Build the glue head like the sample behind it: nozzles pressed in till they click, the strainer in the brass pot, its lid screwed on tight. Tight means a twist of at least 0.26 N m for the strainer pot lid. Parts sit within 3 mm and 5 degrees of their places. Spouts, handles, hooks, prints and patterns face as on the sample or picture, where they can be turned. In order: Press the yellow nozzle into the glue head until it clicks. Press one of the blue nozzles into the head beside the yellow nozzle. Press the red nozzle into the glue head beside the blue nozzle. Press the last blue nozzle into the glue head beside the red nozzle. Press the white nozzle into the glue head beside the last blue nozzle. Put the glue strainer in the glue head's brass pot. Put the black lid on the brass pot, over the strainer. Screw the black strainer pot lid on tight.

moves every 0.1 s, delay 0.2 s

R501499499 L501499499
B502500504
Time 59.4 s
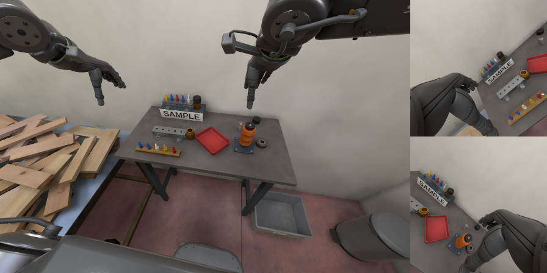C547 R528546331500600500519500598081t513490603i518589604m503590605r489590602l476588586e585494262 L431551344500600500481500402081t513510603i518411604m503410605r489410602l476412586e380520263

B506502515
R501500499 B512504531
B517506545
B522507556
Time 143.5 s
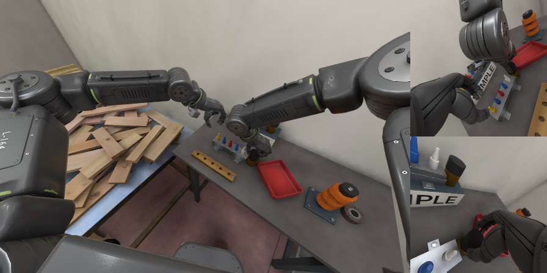C548 R550610330500600501599500488036t513514604i520562605m505563605r492536547l482535542e567519292 L509584346507600503409508460027t513481604i520441605m506441605r492466556l482467550e414538312

R499498499500499500500t502515497i499493498m500493498
R499497499500497500500t501506500i499497500m500497500
R499494499500492500500t500499500i500501500m500501500
R500490499500484500500t500498500e502488493
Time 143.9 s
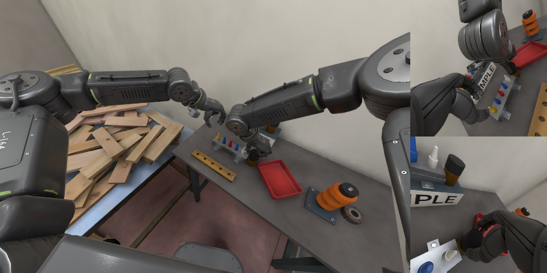C548 R549610330500600500599500487036t513514604i520563605m505563605r492536547l482535542e567519292 L509585346507600503409508460027t513481604i520441605m506441605r492466556l482467550e413538311

R500491499500467500500t500498500i500501500m500501500e507483489
R500494498500451500500t500498500i500501500m500502500e517483486
R500498498500440500500t500496500i500505500m500504500r500500501l500500501e533491484
R500499498500435500500r500500503l501498502
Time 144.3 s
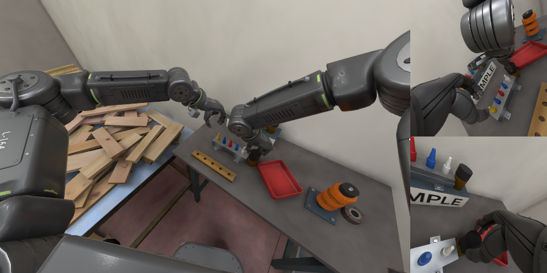C548 R549607330500600500599500511040t513512604i520565605m505565605r492536547l482535542e568515289 L509584346507600503409508460027t513481604i520441605m506441605r492466556l482467550e414538311

R500500498500434501500r500499503l500499504e561512479
R499500498500434501500m501501500r500498505l500499505e576530474
R500500498500434501500r500499503l500499504e585548468
R501499498501434501500r499500503l501499503e580556461
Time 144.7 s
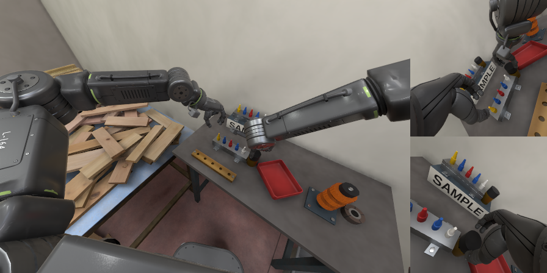C548 R549607330500600499565501576048t513509604i520569605m505569605r492535550l482534545e581513284 L509584346508600503409508460027t513481604i520441605m506441605r492466556l482467550e414538312

R502499499501434500500t499500500r500500502l501499502e569557458
R503499499502435500500r500500502e550544461
R503499500502438501500l500500501e532529470
R502499500501442501500r500500501
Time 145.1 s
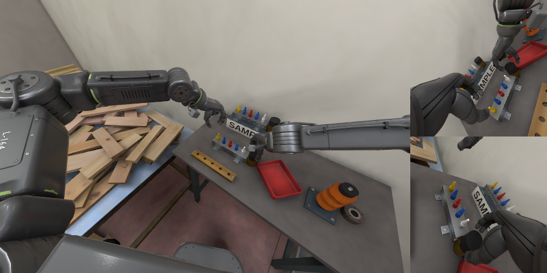C547 R548607329501600498495502600048t513509604i520569605m506569605r492534554l482533549e606529272 L509585346507600503409508460027t513481604i520441605m506441605r492466556l482467550e413538312

R501498501501446502500e509515492
R500498502501448502500e507528498
R500499502501447502500
R500499500501442502500
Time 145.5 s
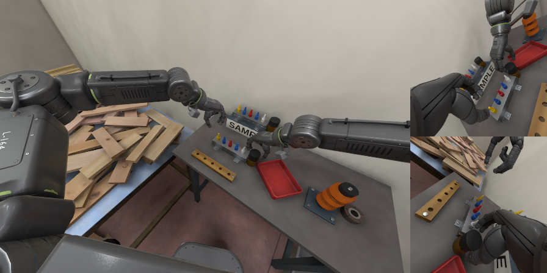C547 R549607329502600499434502575048t512509604i520569605m506569605r492534555l482533550e614536264 L509584346507600503409508460027t513481604i520441605m506441605r492466556l482467550e413538312

R499499499500438502500
R498498499500434502500e478522531
R497499499500435502500e470512537
R498503499500446502500
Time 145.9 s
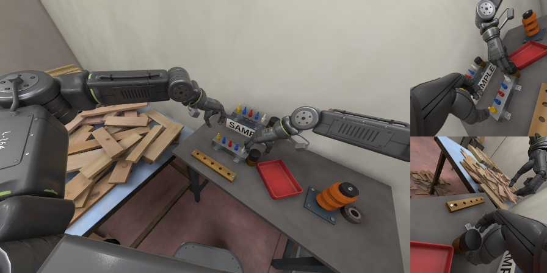C547 R550607330502600499402502518048t512509604i520569605m506569605r492534555l482533550e614547267 L509584346507600503409508460027t513481604i520441605m506441605r492466556l482467550e413538312

R498507499500461501500e475504526
R499507498500477500500e484503516
Re490500510
hold
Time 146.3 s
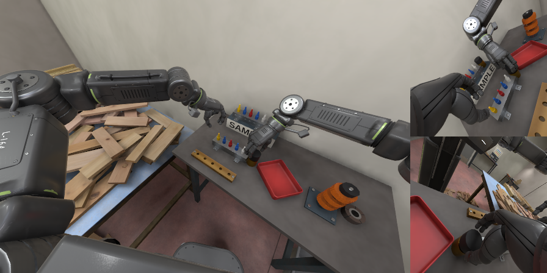C548 R549608330499600500408499461048t512509604i520569605m506569605r492534555l482533550e606550277 L509584346507600503409508460027t513481604i520441605m506441605r492466556l482467550e414538311

hold
hold
Rt500503500i500497500m500497500
Rt500505500i500495500m500495500
Rt500505500m500495500
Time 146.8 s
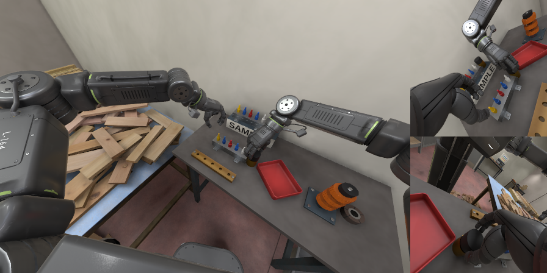C548 R549610330500600500410500455048t512509604i520569605m506569605r492534555l482533550e604551280 L509585346507600503409508460027t513481604i520441605m506441605r492466556l482467550e413538312

Rt500505500i500495500m500495500
R500500499t500499500i500495500m500495500
Rt500499500i500497500m500499500
Rt501507499m500497499
Rt501515498i499494499m499494498r500500498l500500498
R500499499500501500500t501519496i499491498m499491497l501500498
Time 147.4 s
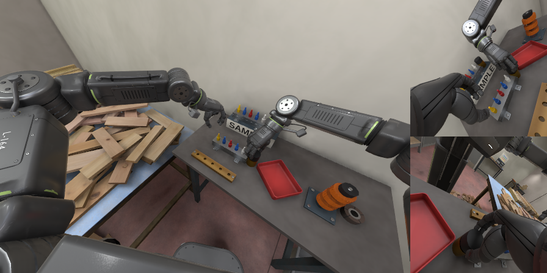C547 R549610330500600500410500456040t512511605i520563606m506564606r492534555l482533550e604551280 L509585346507600503409508460027t513481604i520441605m506441605r492466556l482467550e414538312

R500499499500508500500r500500498
R500499499500518500500t501518497i499489498m500489497r500500498l501501498
R500499499501535500500r500500498e519495480
R500499499501550500500i498490498r500500498l500500498
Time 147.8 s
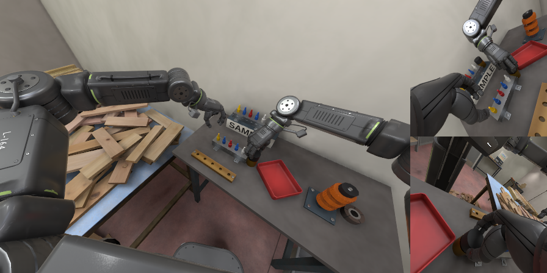C548 R549610330500600500408500460036t512514604i521563605m505563605r492534553l483533548e604551279 L509585346507600503409508460027t513481604i520441605m506441605r492466556l482467550e413538311

R501499499501560500500r500500498l500500498e526485468
R501499499500564501500
R501499499500561501500t502518496r500500498l500500498e512468478
R500499499501557501500e504467487
